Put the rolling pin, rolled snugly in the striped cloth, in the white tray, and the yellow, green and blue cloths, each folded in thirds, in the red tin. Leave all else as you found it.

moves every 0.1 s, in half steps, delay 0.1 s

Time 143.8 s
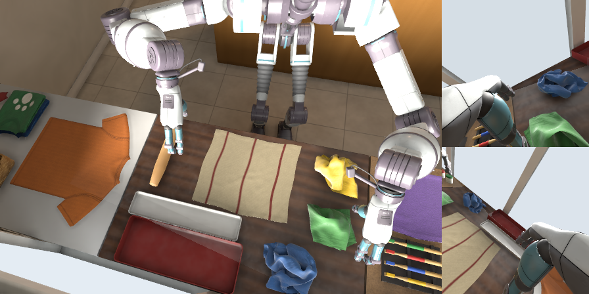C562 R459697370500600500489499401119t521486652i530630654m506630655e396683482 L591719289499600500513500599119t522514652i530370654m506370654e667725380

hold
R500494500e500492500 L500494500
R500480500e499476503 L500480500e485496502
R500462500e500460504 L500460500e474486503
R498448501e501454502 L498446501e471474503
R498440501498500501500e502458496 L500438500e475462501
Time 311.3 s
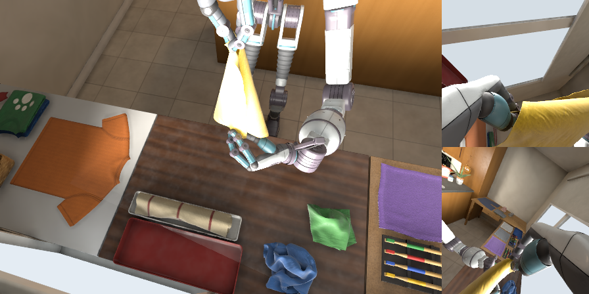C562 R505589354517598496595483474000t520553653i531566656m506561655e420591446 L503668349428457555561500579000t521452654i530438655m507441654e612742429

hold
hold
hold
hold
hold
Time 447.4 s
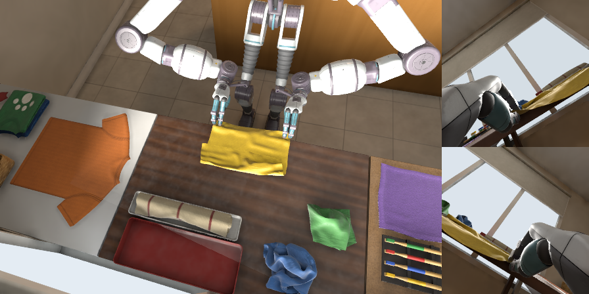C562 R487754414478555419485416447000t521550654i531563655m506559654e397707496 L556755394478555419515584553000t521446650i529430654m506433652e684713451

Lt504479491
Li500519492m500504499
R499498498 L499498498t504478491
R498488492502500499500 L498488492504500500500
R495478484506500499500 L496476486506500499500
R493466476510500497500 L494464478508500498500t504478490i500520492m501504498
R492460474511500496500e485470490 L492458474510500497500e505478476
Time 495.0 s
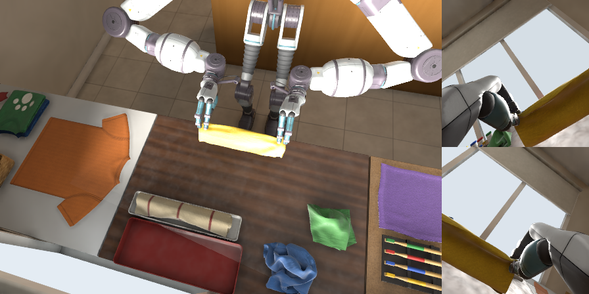C562 R475726392479562424484421440000t521546654i531565656m505564655e388695503 L544726373478562425518578560000t517451653i528435656m505435654e678704431

R454450428 L455450427502502499500e458496451
R447452424502500499500 L449452423e454496448
R445454421502500499500 L448456422503500501500e447496445
R441458418503500498500 L444460419503500501500e443496445
R440466417 L445468416e442496448
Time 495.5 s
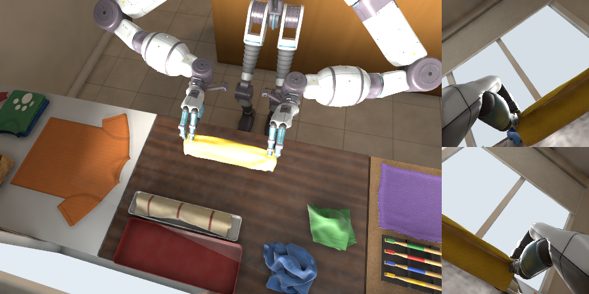C562 R463714374479563425483422439000t521546654i531565656m505564655e385685498 L533714354477563426518577561000t517451653i528435656m505435654e667703418

R442474416 L444476415502502499500e442496452
R444486415 L446486414e443498457
R444494415 L447494413e443500461
R443498413 L446500411e440500463
R441500409500500500500 L444502407500502500500e438500464
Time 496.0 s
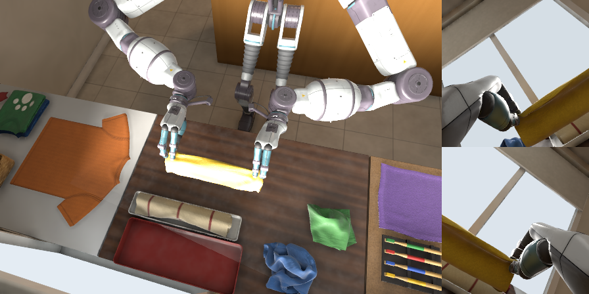C562 R449708353480564426483423438000t521546654i531565656m505564655e384679493 L519708333477565427519576562000t517451653i528435656m505435654e652702406

R441500405 L443502406e435498464
R440504403e513496455 L444504403e433496465
R441502405e517496453 L447504404e430494467
R444502407e519498452 L448504405e432492470
R449502412e522502450 L452504410500502500500e436490472
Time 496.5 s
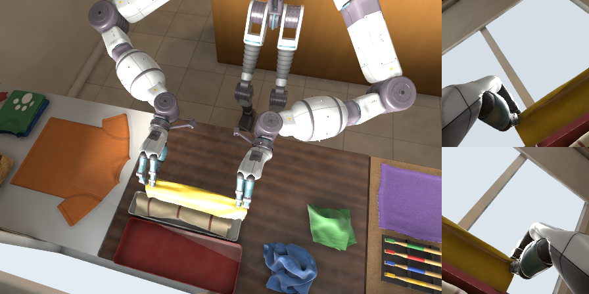C562 R435708329480565426483424438000t521546654i531565656m505564655e387678482 L504708310476565428520576562000t517451653i528435656m505435654e635701397

R454502416e522502450 L457504414e439490475
R461504421e525504451 L466504421e444490479
R465506428e526506453 L472508428e449492483
R470512432e529508453 L476512431e453492486
R474518434e531512454 L478522434498502501500e452496489
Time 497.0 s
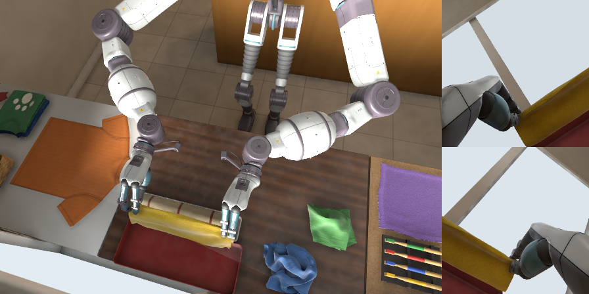C562 R423708306480565426483424438000t521546654i531565656m505564655e395678468 L493709287476565428520576562000t517451653i528435656m505435654e617698390

R476528438e534516455 L479528436
R475532441e535518457 L481534439499502498500
R478536446e534520459 L482536445
R481534451e535520464 L485534451
R484528461e530516469 L489530460
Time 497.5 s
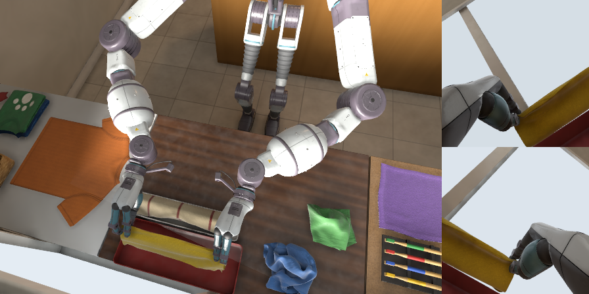C562 R418714292480565426483424438000t521546654i531565656m505564655e401681459 L488714273475565428521576561000t517451653i528435656m505435654e607697388

R487520470 L494520469
R494514485 L497516483500500500500
hold
hold
hold
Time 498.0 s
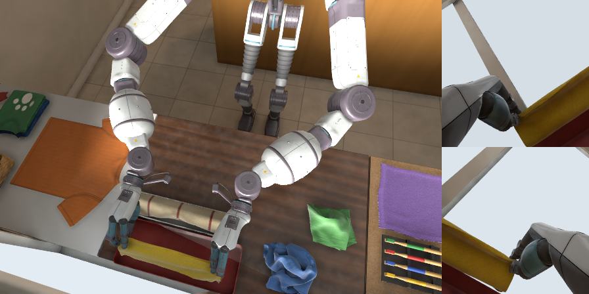C562 R416718286480565426483424438000t521546654i531565656m505564655e406684453 L485718267474565428521576561000t517451653i528435656m505435654e601698388

hold
hold
hold
R498504501
hold
R496512498 L501512497
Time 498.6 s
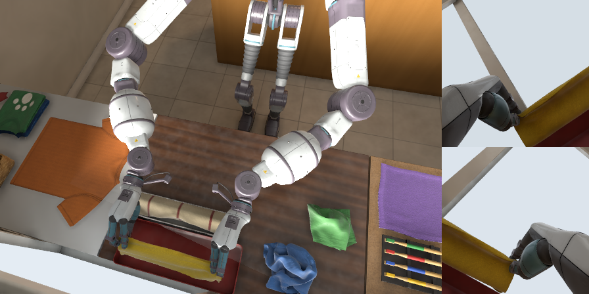C562 R416718286480564426483424438000t521546654i531565656m505564655e406684453 L485718267474565428521576561000t517451653i528435656m505435654e601698388

R495524491 L499524491
R494538485 L498538485
R493546483 L499546482
R496546486 L501548486
R498542492e520520491 L500544493
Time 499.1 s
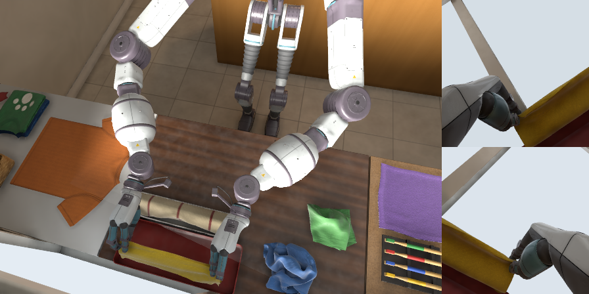C562 R415723283480565426483424438000t521546654i531565656m505564655e410687451 L484723264474565428521576561000t517451653i528435656m505435654e597700389

R499536498e515516494 L502538499
R499534503 L503534501
R498528504 L504530502
R498522504502500499500 L504526502502500499500
R502516511506500499500 L505518509505500497500e511496498
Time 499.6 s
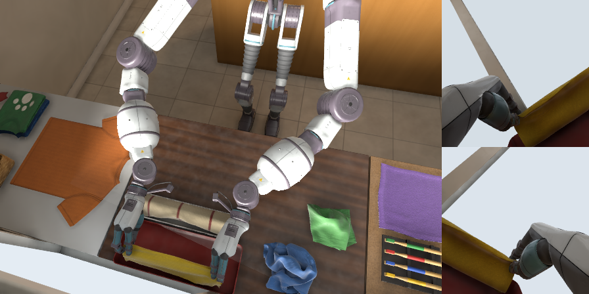C562 R415732282480565426483424438000t521546654i531565656m505564655e414692450 L484732264474565428521576561000t517451653i528435656m505435654e593703391

R506514518510500497500 L507514517510500497500
R506510522512500497500 L510510522511500496500
R505512525514500496500 L510514525515500494500
R504510523516500495500 L509514523515500494500
R504514523518500494500 L508516521518500494500
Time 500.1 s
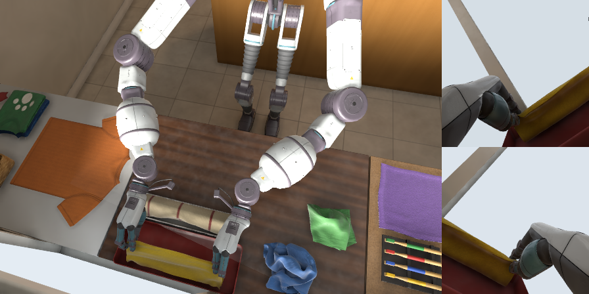C562 R416736287482571432481430431000t521546654i531565656m505564655e410688452 L486736268477572434524570568000t517451653i528435656m505435654e598702390

R503514521520500495500 L509518520519500493500
R505514520520500495500 L508514518521500492500
R502514520522500494500e484450493 L507516519520500491500
R502516520522500494500e486448492 L506516518520500491500
R501512518522500494500e490446487 L506516515521500492500
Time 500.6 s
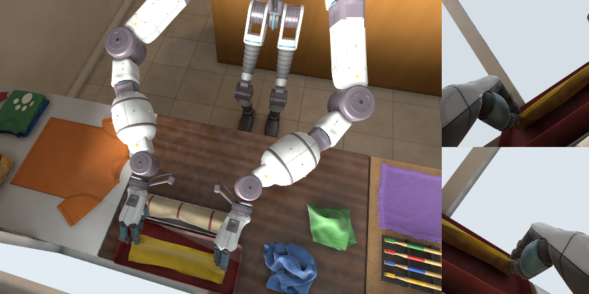C562 R418740292485582445478443421000t521546654i531565656m505564655e406678451 L487740274481582446527557577000t517451653i528435656m505435654e601697388

R503516517522500494500 L508518514523500491500
R503514512524500493500 L508516514523500491500
R503516512524500493500 L507516512523500491500
R502512511522500494500 L508516509521500492500e495472487
R501510509519500496500 L506512506517500493500e493476488
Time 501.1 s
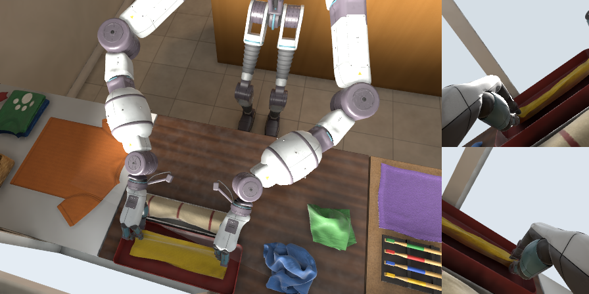C562 R419744296490591460475459412000t521546654i531565656m505564655e406668447 L488744278486592462531540586000t517451653i528435656m505435654e600691385

R500506507512498497500 L505508504511500496500
hold
hold
R498500501
hold
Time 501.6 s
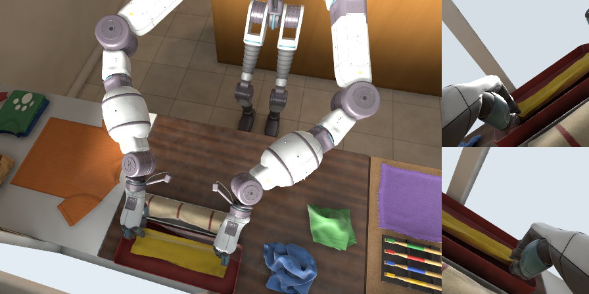C562 R419745298491594467475466409000t521546654i531565656m505564655e406665446 L488746279488594468532534589000t517451653i528435656m505435654e600689384

R497502499 L503502498501498497500
R497506495504500500500 L500506493503498498500
R495510491509500499500 L500508488507500496500
R496512489512500497500 L500512484511500496500
R495512487512500497500e524478470 L499512482511500496500
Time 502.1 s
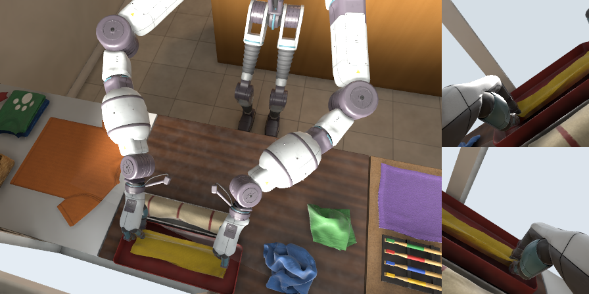C562 R419747296492595471475470408000t521546654i531565656m505564655e409663443 L488747277490596472532530590000t517451653i528435656m505435654e596688383

R495508487510500497500 L498514485511500496500
R495506491508500498500 L498508489507500496500
L501504495
hold
R498500501
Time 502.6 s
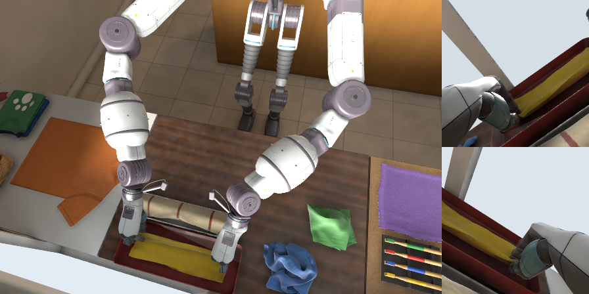C562 R418748294494597476474476406000t521546654i531565656m505564655e412661439 L487748275491597477532524591000t517451653i528435656m505435654e592686383

hold
hold
Rt503529489i498480492m501493496 Lt507474490i500519492m501506497
R497502499t501512495i499495497m501503498 L503502498502500499500t505491496i501504497m501497499
R496500498503500501500t500496499i499510500m501512500 L502502496t504507499i502489500m500489500
R496500498t500491499i500508498m501514500 L503502494t504512500i503490499m500488500
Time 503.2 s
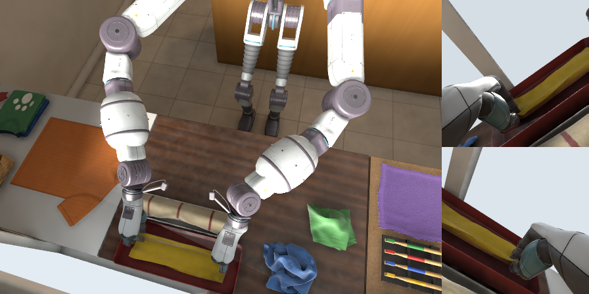C562 R418748294494597477474476406000t522547653i530568655m506569654e413661438 L488748275491597478532524592000t519450652i529432655m506431654e591686383

R496498498t500488500i500514499m500512500 L502502496502500499500t503514501i501487499m500490501
R497502499502500499500t500493500i500508499m500505500 L501500497t501508501i500494500m500496501
R495500499i500504500m500501500 L503498498502500499500t500502500
R489498502502500499500m500499500 L508500498502500499500i500501500
R482498506 L518498494502500499500
